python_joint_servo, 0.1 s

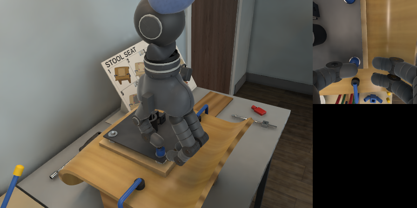R joints -2 129 0 133 -60 26 18, 484 -498 250, 0 0 -100, -54 84 0, 23, tips 0 -24 159, 15 21 160, -15 22 160. Torso joints 599. Base. Camera 601 -107 625, -21 -81 -54, -95 29 -7
arm.servo_j([-0.036, 2.258, 0.002, 2.322, -1.043, 0.452, 0.314])
arm.gripper.move(0.023)
arm.move_thumb(0.000, -0.024, 0.159)
arm.move_index(0.015, 0.021, 0.160)
arm.move_middle(-0.015, 0.022, 0.160)
torso.move(0.599)
base.move(0.000, 0.000, 0.000)

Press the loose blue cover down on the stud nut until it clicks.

arm.servo_j([-0.045, 2.257, -0.005, 2.327, -1.029, 0.440, 0.320])
arm.gripper.move(0.022)
torso.move(0.601)
